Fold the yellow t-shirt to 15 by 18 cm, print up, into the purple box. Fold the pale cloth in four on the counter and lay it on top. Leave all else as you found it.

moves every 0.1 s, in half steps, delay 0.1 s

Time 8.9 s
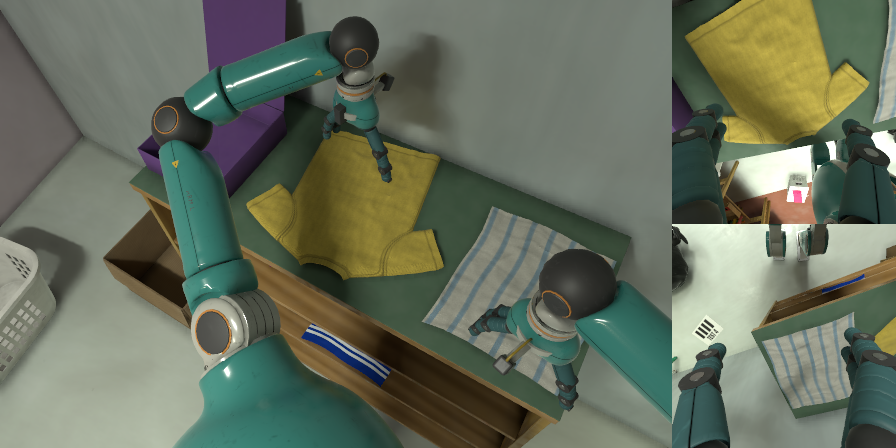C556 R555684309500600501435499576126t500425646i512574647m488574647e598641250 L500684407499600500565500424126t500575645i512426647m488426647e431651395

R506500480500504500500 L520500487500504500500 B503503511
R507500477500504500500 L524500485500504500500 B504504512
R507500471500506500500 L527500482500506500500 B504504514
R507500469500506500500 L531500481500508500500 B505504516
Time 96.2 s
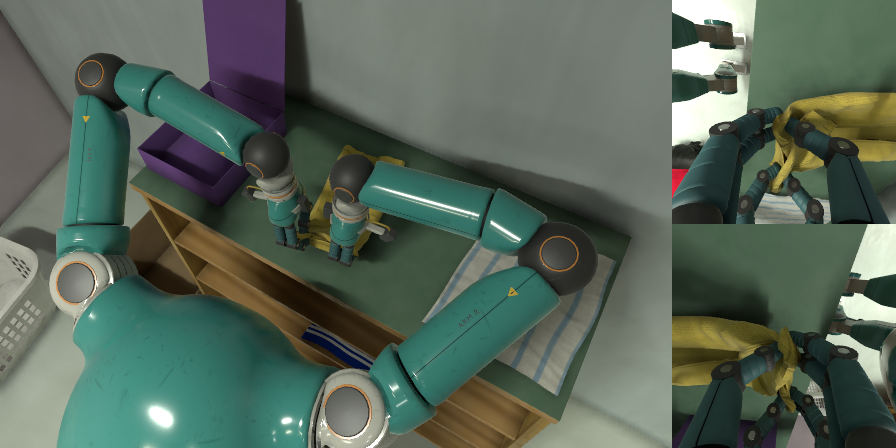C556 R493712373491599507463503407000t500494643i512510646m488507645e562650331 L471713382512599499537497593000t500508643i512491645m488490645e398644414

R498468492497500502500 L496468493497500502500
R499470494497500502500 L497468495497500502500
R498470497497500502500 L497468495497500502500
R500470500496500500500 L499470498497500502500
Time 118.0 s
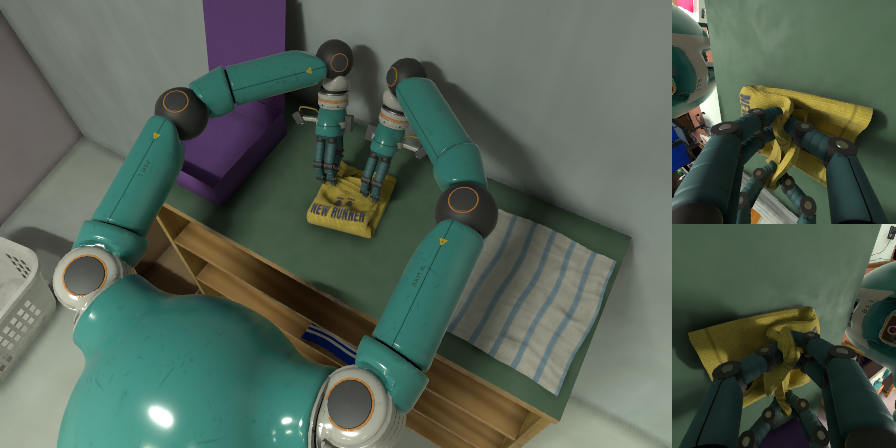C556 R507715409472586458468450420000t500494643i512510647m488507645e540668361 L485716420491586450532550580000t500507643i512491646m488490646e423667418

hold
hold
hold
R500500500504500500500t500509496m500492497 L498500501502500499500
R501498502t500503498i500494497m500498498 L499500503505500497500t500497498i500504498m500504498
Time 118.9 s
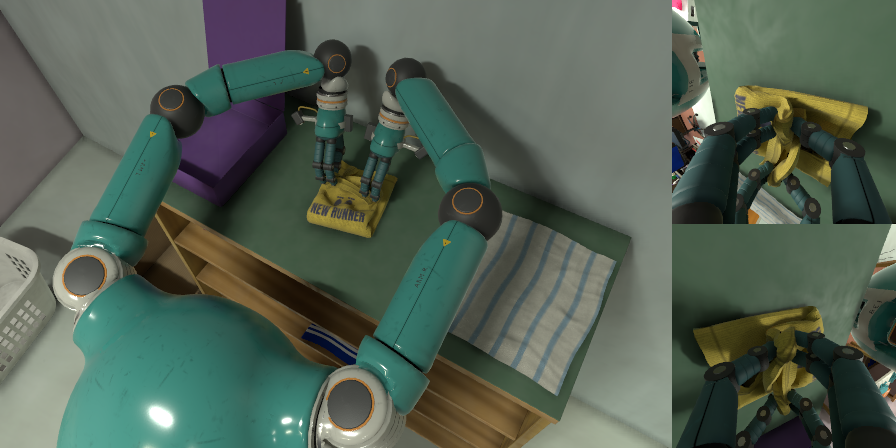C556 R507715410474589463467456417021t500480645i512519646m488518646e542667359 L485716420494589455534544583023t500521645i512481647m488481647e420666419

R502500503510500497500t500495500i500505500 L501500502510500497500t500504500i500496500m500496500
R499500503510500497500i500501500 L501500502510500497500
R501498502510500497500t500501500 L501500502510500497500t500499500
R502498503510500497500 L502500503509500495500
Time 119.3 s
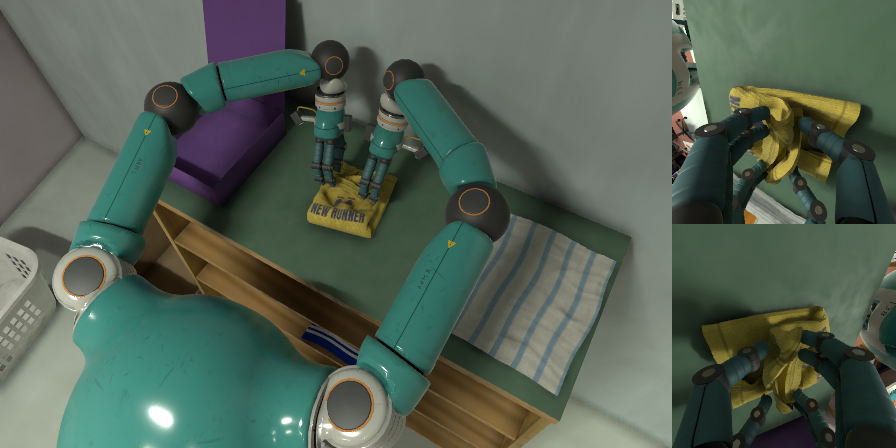C556 R507715410476592469466463414031t500475645i512523646m488523646e545665357 L486716421496592461535538586031t500525645i512477647m488477647e418664419

R502500503509500495500 L501500502509500495500
R499500503507502496500 L501500502507500496500
R501500502506502499500 L501500502506500499500
R501500502506500499500 L501500502506500499500
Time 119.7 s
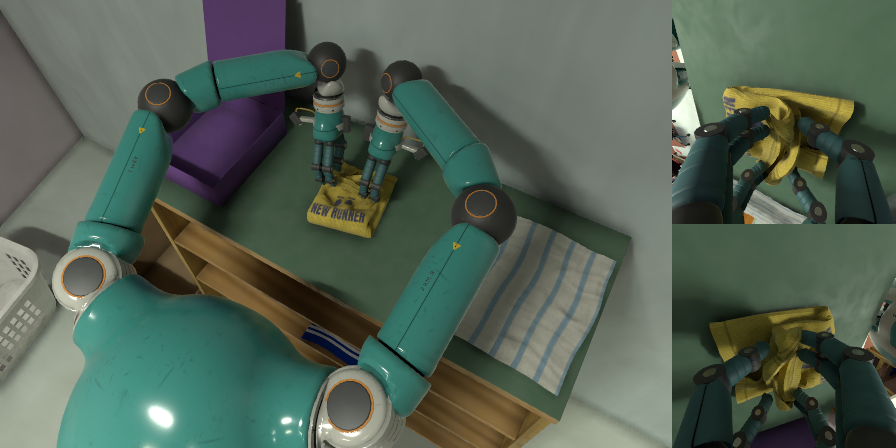C556 R508715411478594475464468412030t500476645i512523646m488523646e546663356 L486717422498594466535532588030t500524646i512477647m488477647e416662419

L501500502503500498500
hold
hold
hold
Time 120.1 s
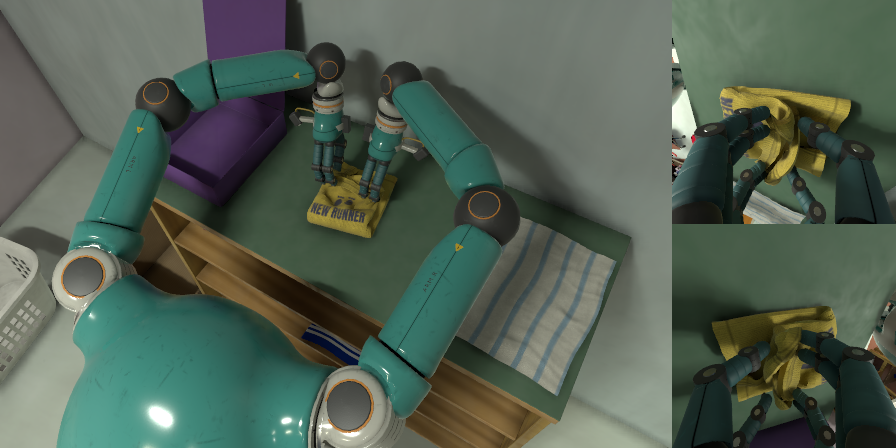C556 R508715411479595476464470412030t500476645i512523646m488523646e547663355 L486717422499595468536530588030t500524646i512477647m488477647e416662419

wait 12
R498500497503500498500 L498498497503500498500
R498498492507500496500 L496498493508500498500
R497496490510500497500 L494496490510500497500e480478497
R496498489511500496500 L494498490511500496500e478480498
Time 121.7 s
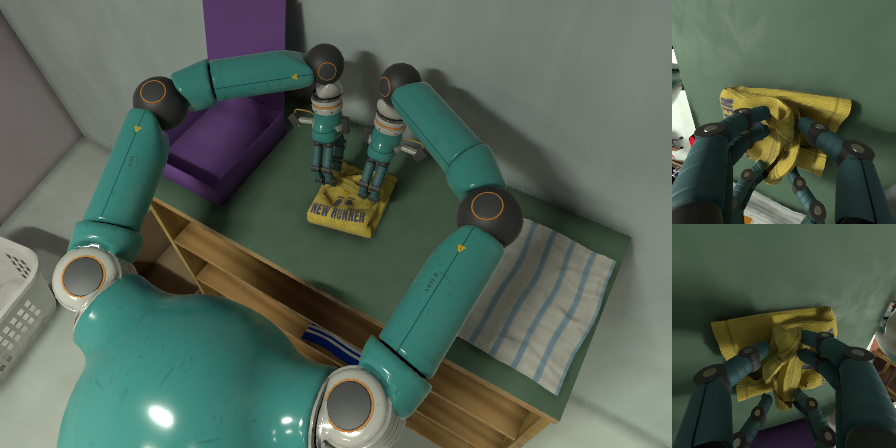C556 R507715411480596479464472411030t500476645i512523646m488523646e548662354 L486716421500596470536528589030t500524646i512477647m488477647e414661419

R496498489514500492500 L496498489515500494500
R496500489517500493500 L496500489517500493500
R496500489517500493500 L496500489518500495500
R495500491515500494500e513484479 L497500490516498496500
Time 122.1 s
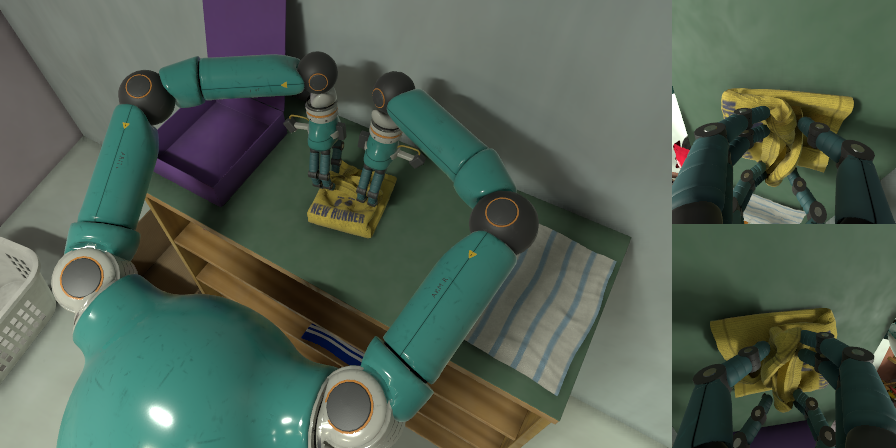C556 R507715408485598490463485408030t500476645i512523646m488523646e553659348 L485716419504598482537515592030t500524646i512477647m488477647e408656419

R494504494515498494500e510482481 L499502494515500494500
R497508495513500495500e510490485 L498508497513500495500
R498510497511500496500 L500508496510500494500
R499508498508500498500 L500506496509500495500
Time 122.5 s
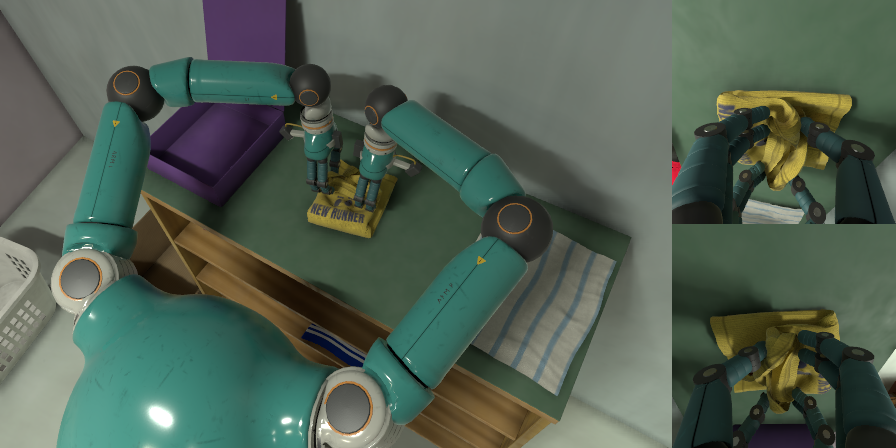C556 R506716407489599501462496407030t500476645i512523646m488523646e555657345 L484717417508599493537504593030t500524646i512477647m488477647e405654419

R499504498503500498500 L501504497
R499502498502500499500
R500500500
hold
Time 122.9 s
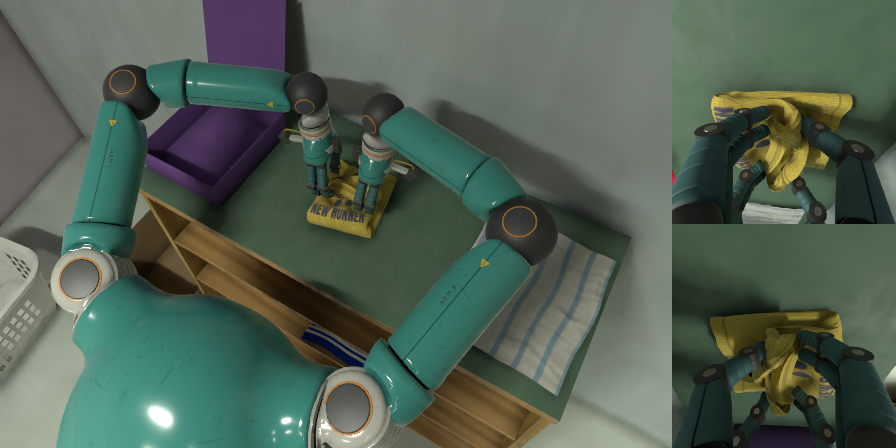C556 R506717407490599504463500407030t500476645i512523646m488523646e555657344 L485718417510599496537500593030t500524646i512477647m488477647e405654419

hold
R502500503 L500500504
R502500508 L502500508
R504500511 L504500511
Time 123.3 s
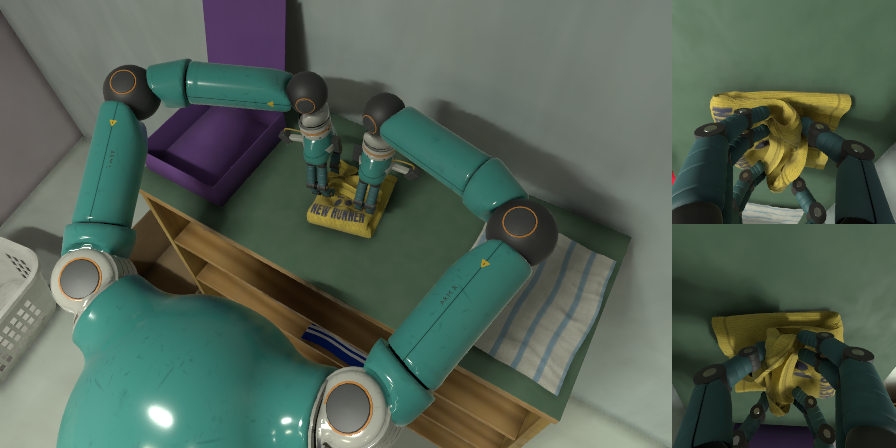C556 R506717408490599504463500407030t500476645i512523646m488523646e555657345 L485718418510599496537500593030t500524646i512477647m488477647e405654419

R506500515 L505500513
R507500517 L506500515
R507500517 L506500515
R508500518 L507500517
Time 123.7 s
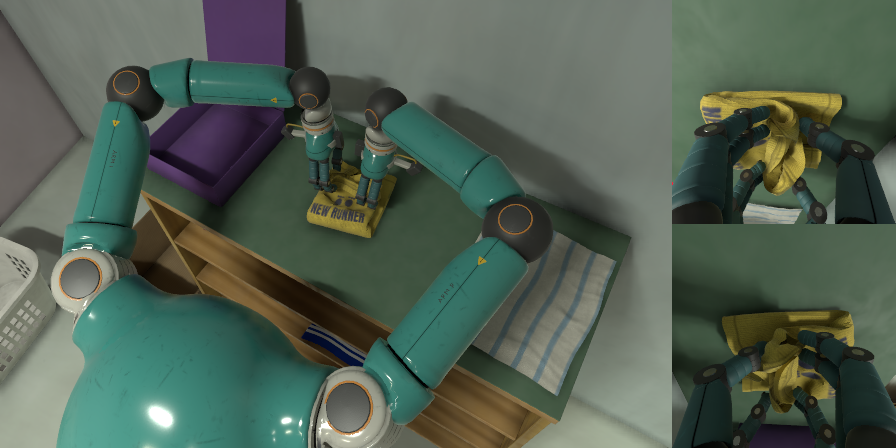C556 R507717411490599504463500407030t500476645i512523646m488523646e554658346 L486718421510599496537500593030t500524646i512477647m488477647e406655419

R508500518 L506500519
R508500518 L506500519
R508500518 L505498518
R507500517 L506498515
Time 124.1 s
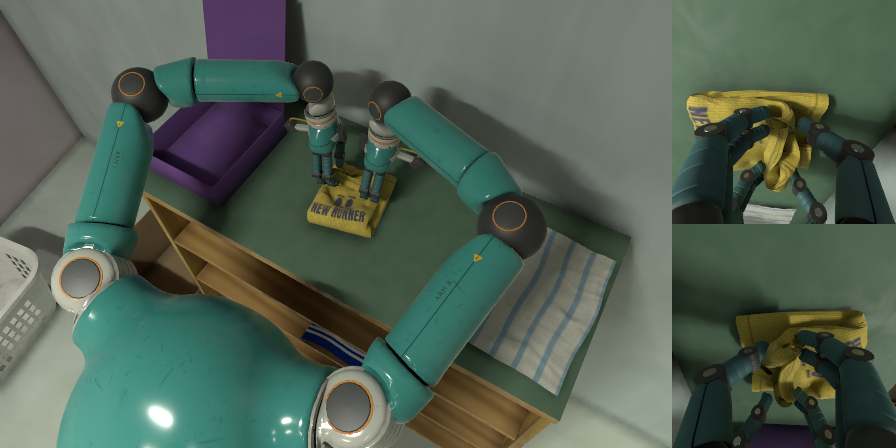C556 R509717415490599504463500407030t500476645i512523646m488523646e553659348 L487718425510599496537501593030t500524646i512477647m488477647e408656419

R506500515 L505500513
R505500513 L504500511
R503500510 L503500510
L503500505
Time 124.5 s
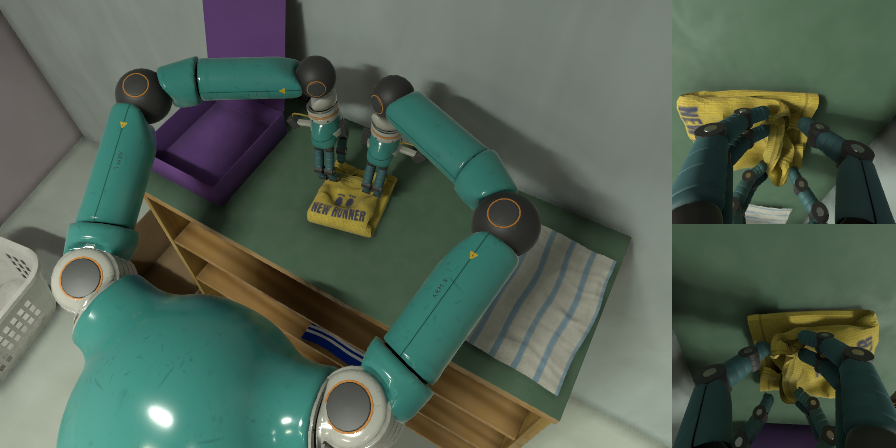C556 R510717418490599504463500407030t500476645i512523646m488523646e551660350 L488718427510599496537501593030t500524646i512477647m488477647e409656419

R501500502
hold
hold
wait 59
R502500503 L502500503503500501500
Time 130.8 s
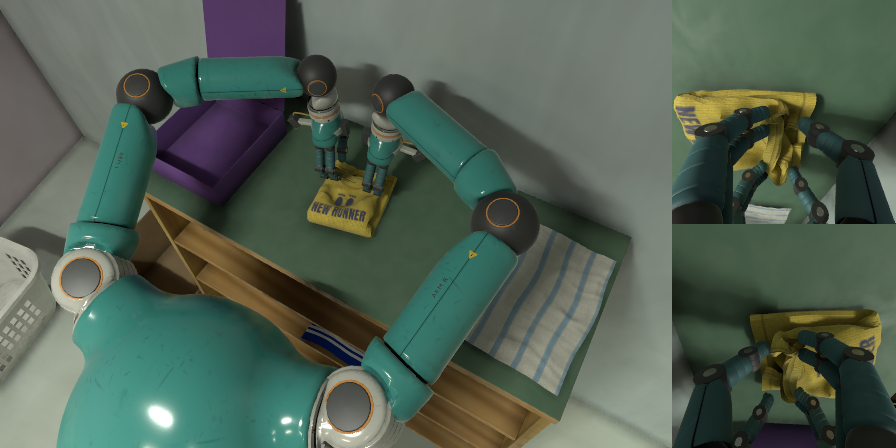C556 R510717418490599504463500407030t500476645i512523646m488523646e551660350 L488718428510599496537500593030t500524646i512477647m488477647e409657419

R504500507 L502502508
R503502510502500499500 L503502510502500499500
R504502511 L504502511
R506502515502500499500 L506502515502500499500
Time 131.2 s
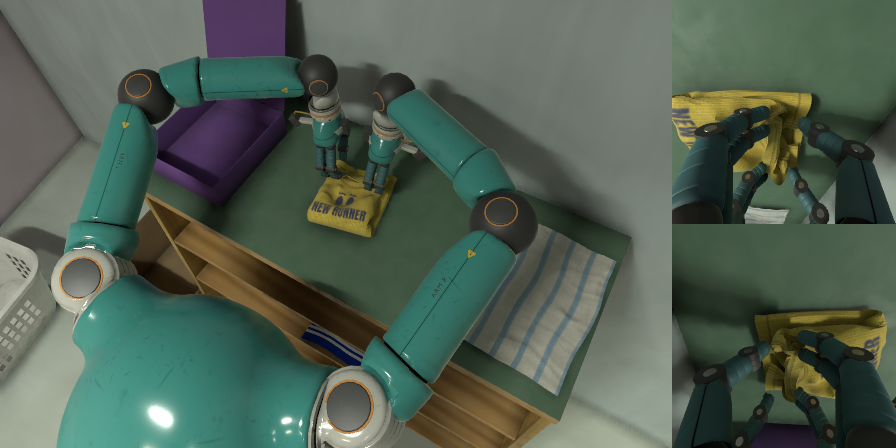C556 R511717420491599504463501407030t500476645i512523646m488523646e551660350 L489718429510599497537499593030t500524646i512477647m488477647e410657419

R507502517503500498500e493496504 L507502517
R506502519 L507504517503500498500
R508502518503500498500 L507502517
R508504518 L508502518504500500500
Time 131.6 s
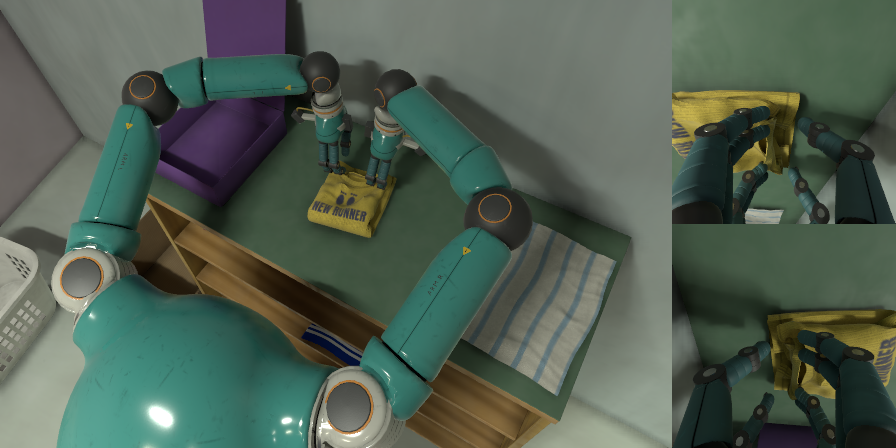C556 R512717424492599507463503407030t500476645i512523646m488523646e549660352 L491718433511599499537497593030t500524646i512477647m488477647e412658419

R508502518503500498500 L508502518504500500500
R507502517 L507502517503500498500
R507500517504500500500 L507502517503500498500
R504502516 L506502515
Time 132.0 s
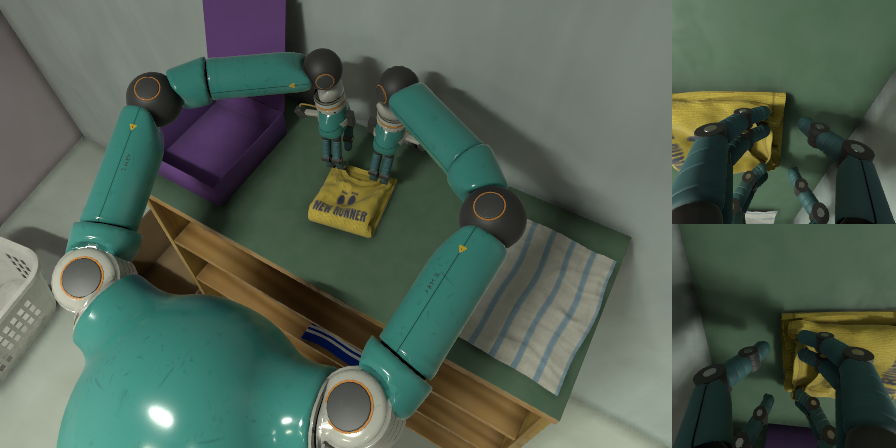C556 R514718428492599509463505407030t500476645i512523646m488523646e548661354 L492719437511599502537494593030t500524646i512477647m488477647e413659419

R506502515502500499500 L506502515502500499500
R504502511502500499500 L504500511502500499500
R503500510 L505500509502500499500
R503498505502500499500
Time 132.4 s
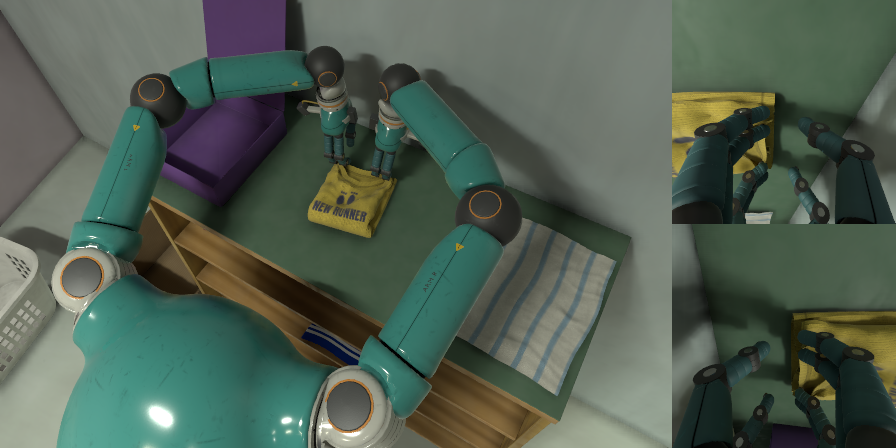C556 R515718430493599510463506407030t500476645i512523646m488523646e547662355 L493719440512599503537493593030t500524646i512477647m488477647e415659419

hold
R500500500
hold
Rt500499500i500501500m500501500 Lt500501500i500499500m500499500
R498492497 L498492497
R497482495t500497500i500503500m500503500 L497482495t500503500i500497500m500497500
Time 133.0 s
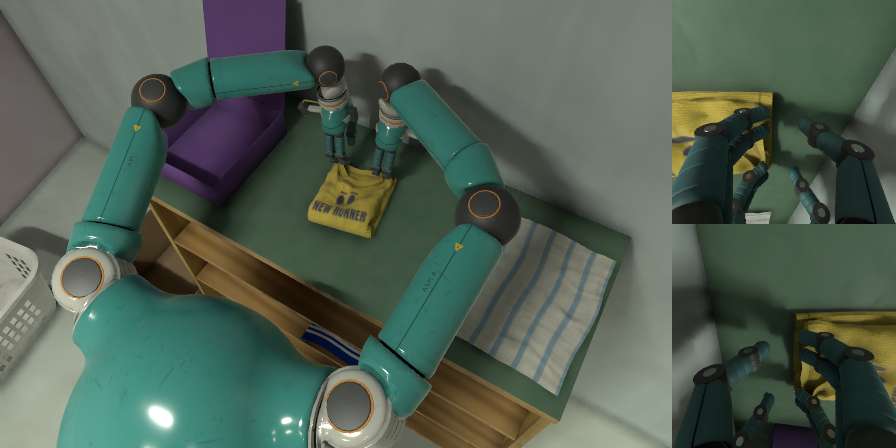C556 R515718430493599510463507407031t500476645i512523646m488524646e547662355 L493719440512599503537493593031t500525646i512476647m488476647e415659419

R498474492t500497500 L495474491
R496474489t500496500i500504500m500504500 L494472490t500504500i500497500m500496500
R494478485e503480489 L494476485i500497500
R492482482t500497500i500503500m500503500 L493482479t500503500i500497500m500497500
